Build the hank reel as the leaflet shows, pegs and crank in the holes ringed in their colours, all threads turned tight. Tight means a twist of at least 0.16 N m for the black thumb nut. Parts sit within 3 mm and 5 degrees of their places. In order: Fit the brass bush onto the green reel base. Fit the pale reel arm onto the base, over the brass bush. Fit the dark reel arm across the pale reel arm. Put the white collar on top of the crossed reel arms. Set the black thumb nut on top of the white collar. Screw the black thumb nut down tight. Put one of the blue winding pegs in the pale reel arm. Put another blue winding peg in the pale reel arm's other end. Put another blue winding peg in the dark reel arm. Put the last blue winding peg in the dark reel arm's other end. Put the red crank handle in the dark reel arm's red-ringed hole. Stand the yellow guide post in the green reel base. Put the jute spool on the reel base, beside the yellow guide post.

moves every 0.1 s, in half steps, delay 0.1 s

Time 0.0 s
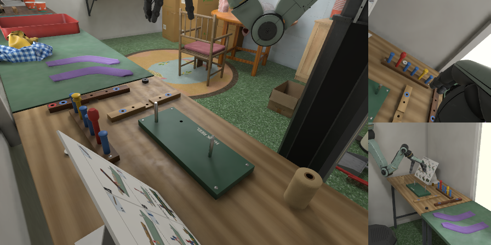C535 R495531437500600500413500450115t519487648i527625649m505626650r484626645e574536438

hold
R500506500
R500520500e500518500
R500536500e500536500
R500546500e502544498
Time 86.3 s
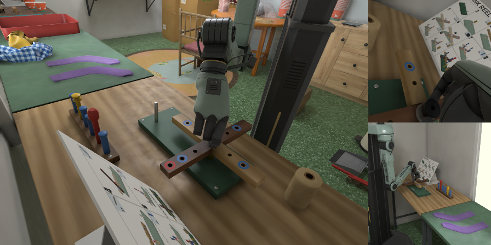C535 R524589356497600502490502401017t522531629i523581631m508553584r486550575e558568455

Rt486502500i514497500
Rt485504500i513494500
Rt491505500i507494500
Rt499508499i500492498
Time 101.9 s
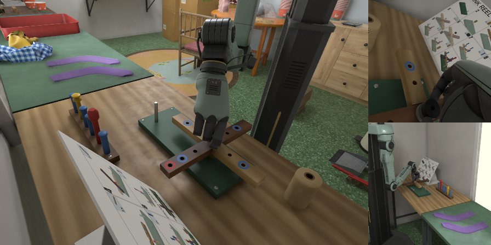C535 R524589356497600502490502401018t522531629i525582631m508553584r486550575e558568456

Rt485504500i514494500
Rt490505500i509493500
Rt498507500i502492499
Rt505510498i496491497
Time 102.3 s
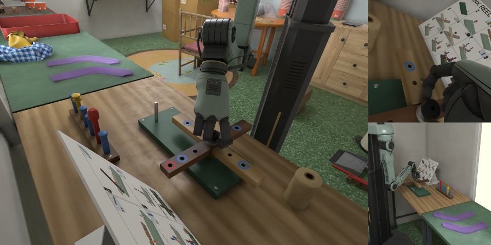C535 R524589356497600502490502401011t506535629i540576631m508553584r486550575e558568456

Rt507511498i494490497
Rt507507498i494492497
Rt507506498i494493497
Rt508505497i493493496
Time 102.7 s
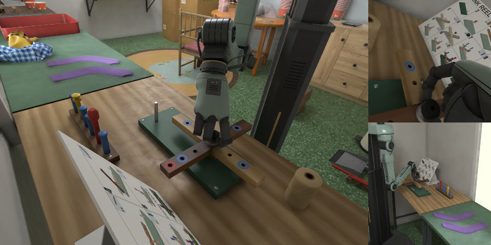C535 R524589356497600502489501401006t508539629i538573631m508553584r486550575e558568456

Rt509505497i493494496
Rt511506497i493494496
Rt511506497i493493496
Rt511506497i494492496
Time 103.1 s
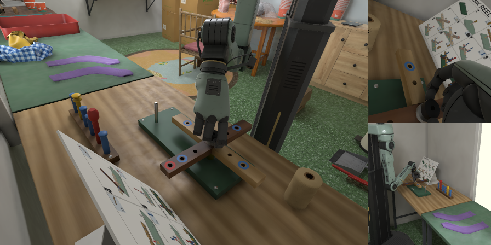C535 R524589356497600502490501401010t514536630i531578632m508553584r486550575e558568456

Rt509507496i495491496
Rt507508496
Rt502498499i498500499
Rt501497499i500503499
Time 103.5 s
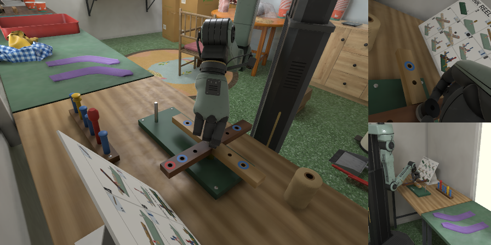C535 R524589356497600502490501401014t523533629i523579631m508553584r486550575e558568456

Rt499497499i501504499
Rt495499500i505502500
Rt488501500i510499500
Rt485503500i514495500
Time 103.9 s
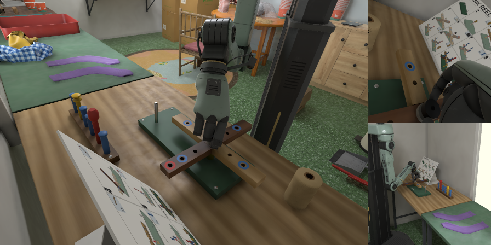C535 R524589356497600502490502401017t517531629i529582631m508553584r486550575e558568456

Rt487504500i512494500
Rt495506500i505493499
Rt502509499i498491498
Rt507511498i494490497
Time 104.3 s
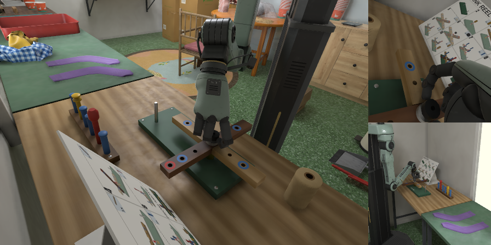C535 R524589356497600502490502401009t506536629i539575630m508553584r486550575e558568456

Rt508507498i494492497
hold
Rt507505498i494493497
Rt509505498i494494497
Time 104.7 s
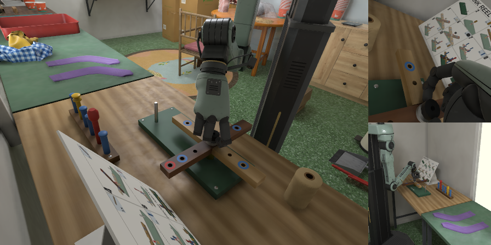C535 R524589356497600502490502401006t509538629i537573631m508553584r486550575e558568456

Rt510505497i493494496
Rt510506497i493494496
Rt510506496i493493496
Rt509506496i494491496
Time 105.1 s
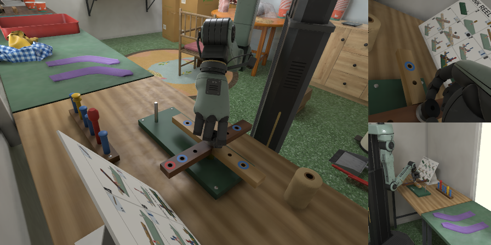C535 R524589356497600502490501401011t516536630i530578631m508553584r486550575e558568456

Rt508507496i496491496
Rt503498499i497499499
Rt502497499i500502499
Rt501497499i501503499
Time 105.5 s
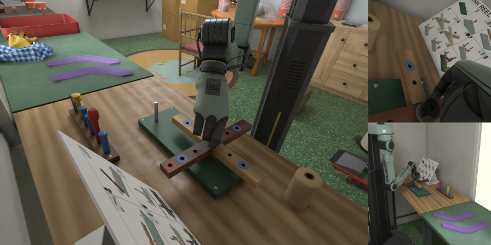C535 R524589356497600502490501401014t522533629i523580631m508553584r486550575e558568456

Rt498498500i503502500
Rt491500500i508500500
Rt486502500i513497500
Rt485505500i513494500
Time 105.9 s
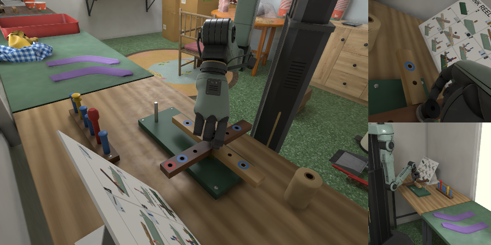C535 R524589356497600502490502401017t517531629i529582631m508553584r486550575e558568456

Rt491506500i507493500
Rt499508500i500492499
Rt506510498i496490497
Rt507510498i494490497
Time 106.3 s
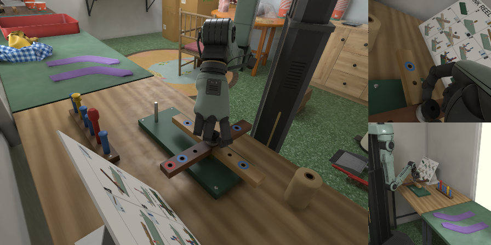C535 R524589356497600502490502401006t506538629i538574631m508553584r486550575e558568456

Rt508506498i495493497
Rt508505498i494494497
Rt509505497i494494496
Rt509505497i493494496
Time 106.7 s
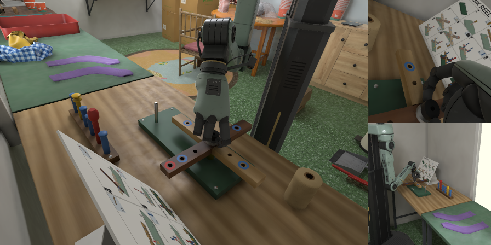C535 R524589356497600502490501401007t510538629i536574631m508553584r486550575e558568455

Rt510506497i493494496
Rt510506497i493493496
Rt510506497i494492496
Rt509507496i496491496
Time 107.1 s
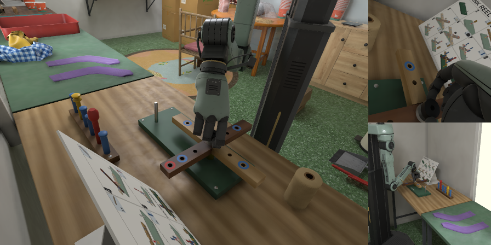C535 R524589356497600502490501401012t518535630i527578631m508553584r486550575e558568456

Ri498491496
Rt502498499i498501499
Rt501496499i499504499
Rt499497499i501504499
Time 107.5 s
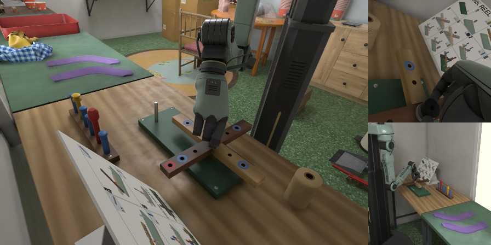C535 R524589356497600502490502401015t522533629i523580631m508553584r486550575e558568456

Rt494499500i506501500
R500500500t488501500i512498500
Rt485504500i514494500
Rt488505500i510494500
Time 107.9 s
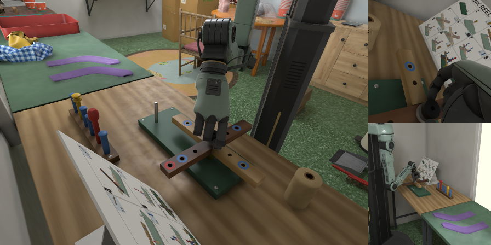C535 R524589356497600502490502401015t511532629i535580631m508553584r486550575e558568456

Rt496507500i503493499
Rt503509499i497491498
Rt507510498i494490497
Rt508507498
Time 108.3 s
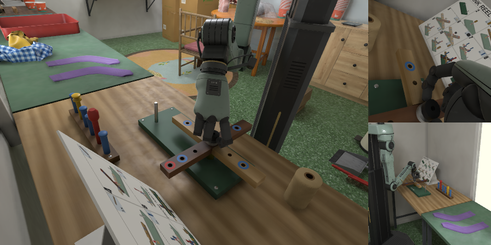C535 R524589356497600502490502401005t507539629i538573630m508553584r486550575e558568456

Ri495493497
Rt508505498i494493497
Rt509505497i493494496
Rt511505497i493494496
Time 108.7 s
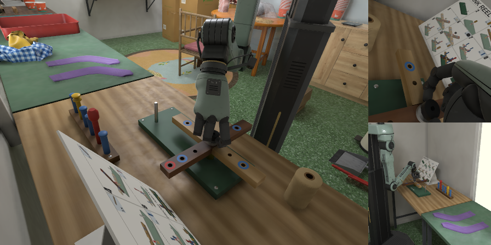C535 R524589356497600502490502401008t510537629i534575631m508553584r486550575e558568455

Rt511506497i493494496
Rt511506496i494492496
Rt510507496i495491496
Ri497490496
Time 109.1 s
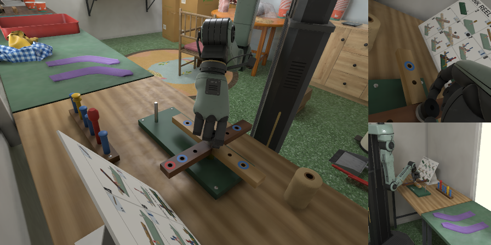C535 R524589356497600502490501401012t518535630i527579631m508553584r486550575e558568456

Rt503498499i497499499
Rt501497499i498503499
Rt500497499i500504499
Rt497498500i504502500
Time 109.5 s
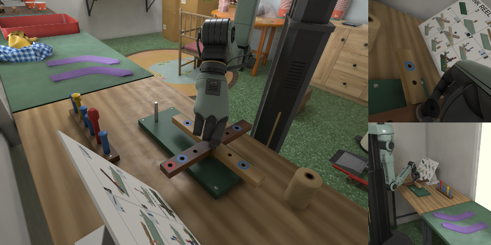C535 R524589356497600502490502401017t522531629i523582630m508553584r486550575e558568456

Rt491500500i510499500
Rt486503500i514495500
Rt486505500i513494500
Rt492506500i506493500
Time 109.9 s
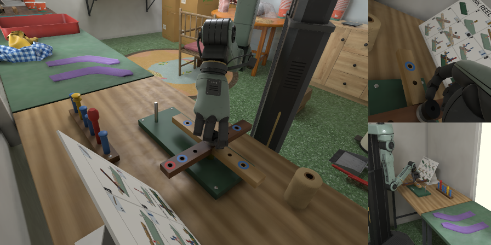C535 R524589356497600502490502401015t511532629i536579631m508553584r486550575e558568456

Rt501508499i499492498
Rt506510498i494490497
Rt508508499i494492497
hold
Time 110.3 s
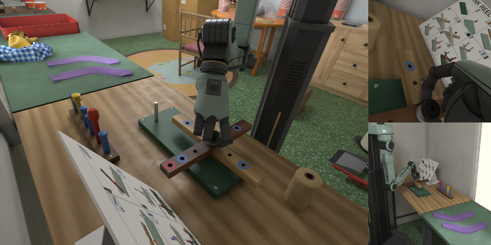C535 R524589356497600502490502401005t508539629i538573630m508553584r486550575e558568456

Rt508505498i495493497
Rt508505497i494494496
Rt510505497i493494496
Rt510506497i493494496
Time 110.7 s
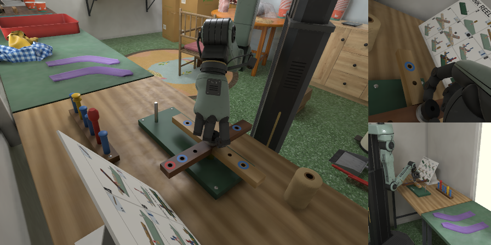C535 R524589356497600502490502401008t511537629i535575631m508553584r486550575e558568455

Rt510506497i493493496
Rt510506496i494492496
Ri495491496
Rt504498499i497499499
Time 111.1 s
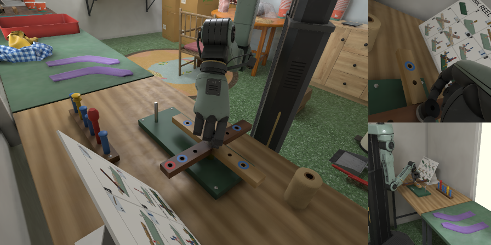C535 R524589356497600502490502401012t520535629i526579631m508553584r486550575e558568456

Rt502498499i499501499
Rt501497499i500504499
Rt499498500i502503500
Rt493499500i507501500
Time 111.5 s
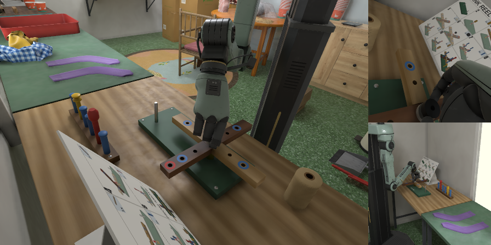C535 R524589356497600502490502401017t522532629i523581630m508553584r486550575e558568456

R500500500t487501500i513497500
Rt485504500i514494500
Rt490505500i509493500
Rt497507500i501492499
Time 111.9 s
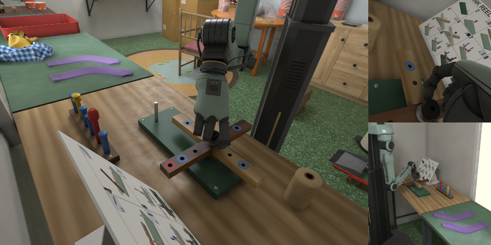C535 R524589356497600502490502401013t508533629i538578631m508553584r486550575e558568456

Rt504510498i495491497
Rt507511498i494490497
Rt508507498i495492497
Rt508506498i495493497
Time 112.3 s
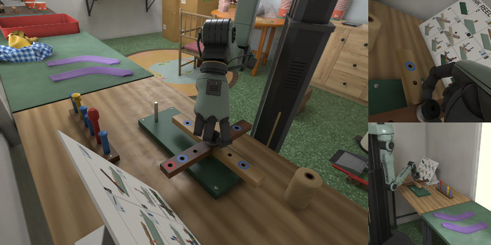C535 R524589356497600502490502401005t507539629i538573631m508553584r486550575e558568456

Rt509505497i494493496
Rt509505497i493494496
Rt510506497i492494496
Rt511506497i493493496
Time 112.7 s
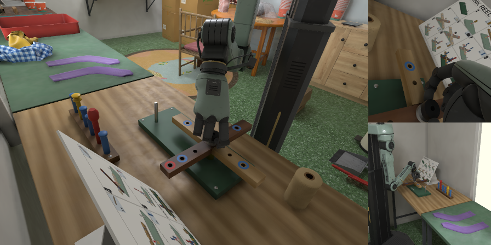C535 R524589356497600502490502401010t513536629i532577631m508553584r486550575e558568456

Rt510506497i494492496
Rt509507496i495491496
hold
Rt502498499i498500499
